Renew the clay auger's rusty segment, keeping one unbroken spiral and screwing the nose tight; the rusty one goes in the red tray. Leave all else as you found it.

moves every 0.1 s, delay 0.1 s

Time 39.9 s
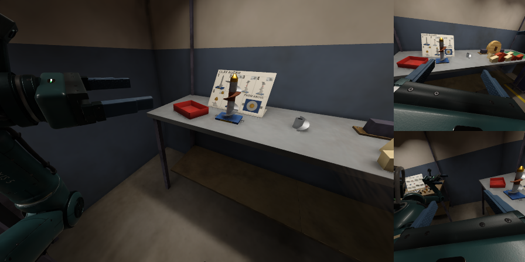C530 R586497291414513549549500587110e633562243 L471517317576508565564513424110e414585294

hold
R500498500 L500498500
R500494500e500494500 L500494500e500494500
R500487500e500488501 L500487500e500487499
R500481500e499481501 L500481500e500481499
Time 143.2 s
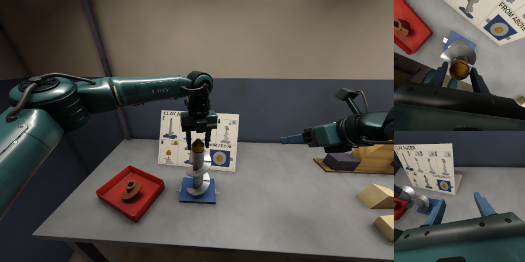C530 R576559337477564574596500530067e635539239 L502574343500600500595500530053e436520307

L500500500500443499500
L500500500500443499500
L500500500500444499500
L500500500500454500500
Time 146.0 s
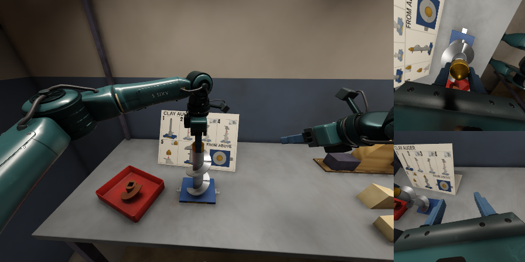C530 R576559337477564574596500530067e635539239 L502574343501600499490499401041e435527309

L500500500501557501500
L500500500501557501500
L500500500500558501500
L500500500500558501500
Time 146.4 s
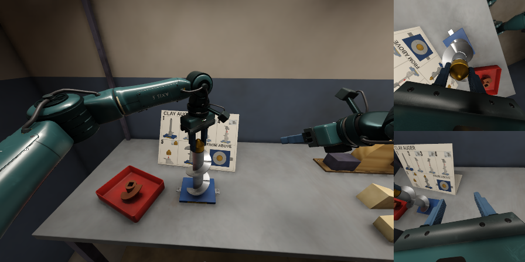C530 R576559337477564574596500530067e635539239 L502574343501600500420500440041e435529309

L500500500500558501500
L500500500500557501500e500500500
L500500500500555501500
L500500500500546501500
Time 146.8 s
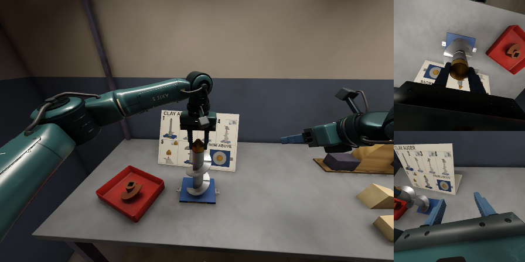C530 R576559337477564574596500530067e635539239 L502574343501600500400501509041e435531310

L500500500500534502500
L500500500500519502500
hold
L500500500501501501500
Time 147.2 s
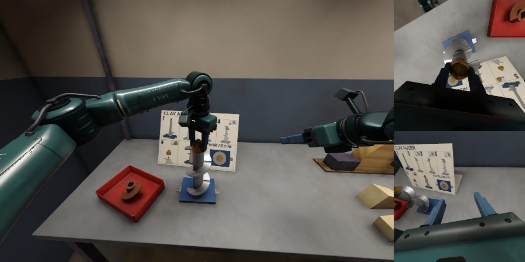C530 R576559337477564574596500530067e635539239 L502574343501600499423501564041e435531310

hold
hold
L500500500501499501512
L500500500501496501500
L500500500501481500500
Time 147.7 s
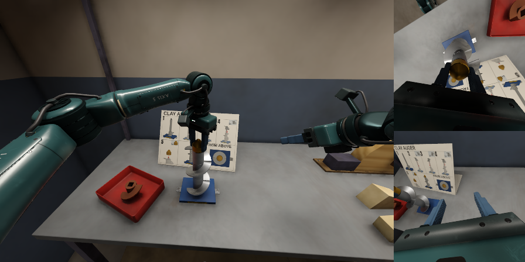C530 R576559337477564574596500530067e635539239 L502574343501600499424501565045e435531310

L500500500500464500500
L500500500500451499500
L500500500500445499500
L500500500500443499500
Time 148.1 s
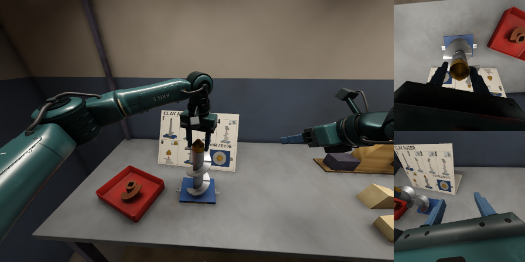C530 R576559337477564574596500530067e635539239 L502574343500600500403500525053e435531310

L500500500500442500500
L500500500500442500500
L500500500501442499500e500493499
L500500500501442499500
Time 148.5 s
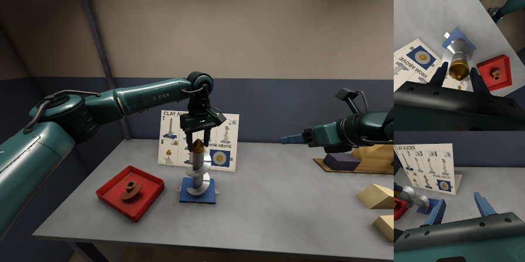C530 R576559337477564574596500530067e635539239 L502574343500600500416500446053e435529310

L500500500500442499500
L500500500500443499500
L500500500500443499500
L500500500501442499500
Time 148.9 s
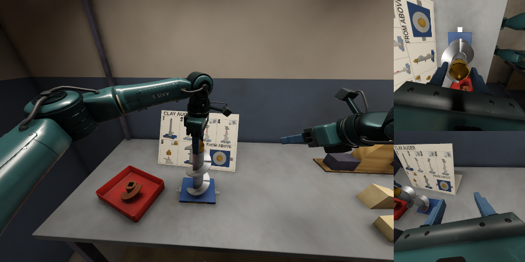C530 R576559337477564574596500530067e635539239 L502574343500600500483500401053e435527309

L500500500501442499500
L500500500500442499500e501491498
L500500500500442499500
L500500500500442499500
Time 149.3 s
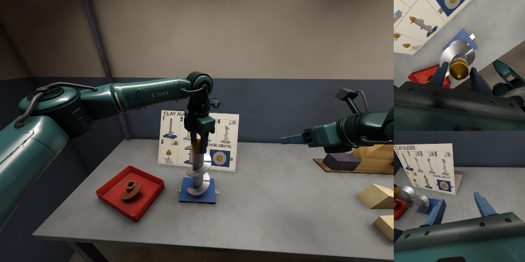C530 R576559337477564574596500530067e635539239 L502574343500600500562500421053e435525308

L500500500500443499500
L500500500500443500500
L500500500500442500500
L500500500500442499500
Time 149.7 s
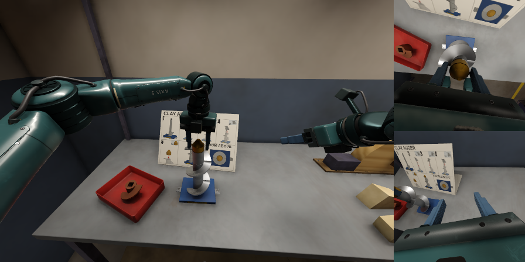C530 R576559337477564574596500530067e635539239 L502574343500600500600500492053e435522308

L499500500501444499500
L500499500500454499500
L500499500500466500481
L500500500500481500500
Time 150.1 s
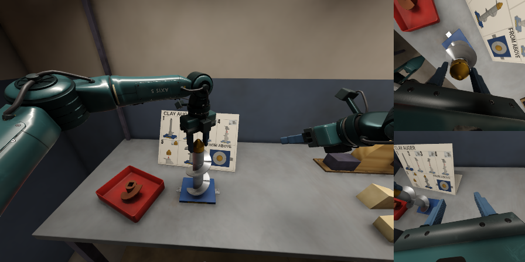C530 R576559337477564574596500530067e635539239 L502574343500600500577500564053e436520307

hold
hold
L500500500500503500500
L500500500500518500500
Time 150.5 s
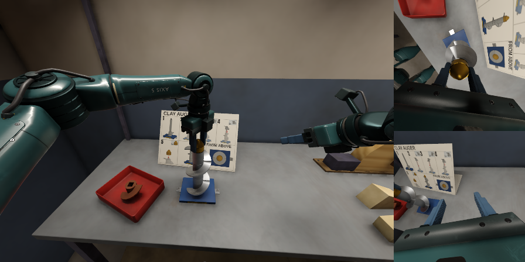C530 R576559337477564574596500530067e635539239 L502574343500600500565500576041e436519307

L500500500500536500504
L500500500500549501500
L500500500500555501500
L500500500499558501500
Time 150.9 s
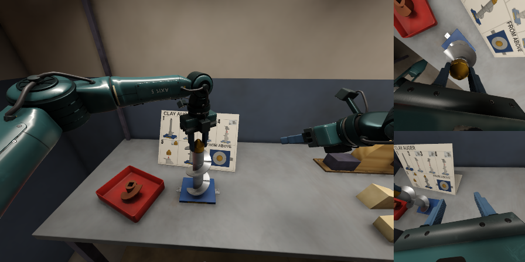C530 R576559337477564574596500530067e635539239 L502574343501600500591499541041e435521307

L500500500499558501500e501504501
L500500500500558502500
L500500500500558501500
L500501500500558502500
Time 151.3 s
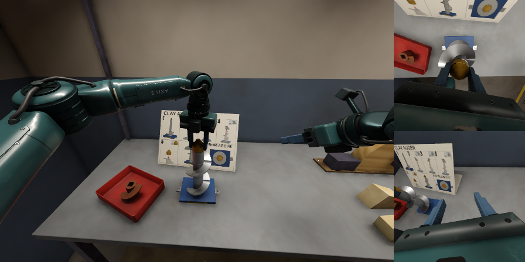C530 R576559337477564574596500530067e635539239 L502574343501600500592499461041e435523308

L500501500500558502500
L500501500501558502500
L500501500501558501500
L500501500501558501500
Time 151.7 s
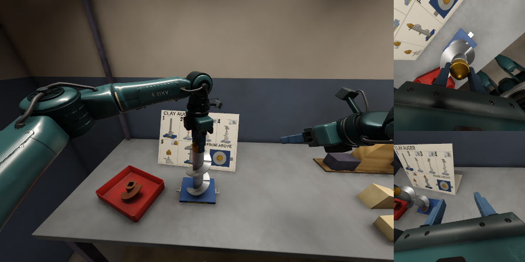C530 R576559337477564574596500530067e635539239 L502574343501600499533499405041e435526309

L501501500501558501500
L501501500501558501500
L501501499501559501500
L500500499500559501500
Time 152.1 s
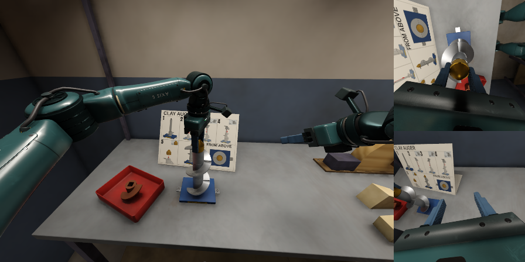C530 R576559337477564574596500530067e635539239 L502574343501600499452500412041e435528309

L500500499500558501500
L500500499500558501500
L500500499500558501500
L500500499500558501500e500499500
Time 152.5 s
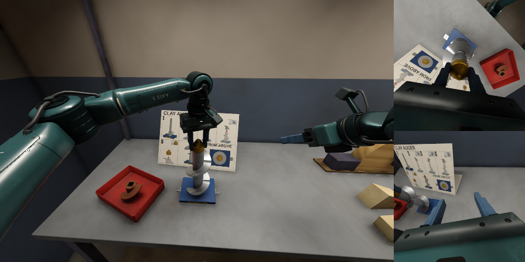C530 R576559337477564574596500530067e635539239 L502574343501600500403501477041e435530310

L500501499500556501500
L500500499500547502500
L500500499500534502500
L500500499500518501500
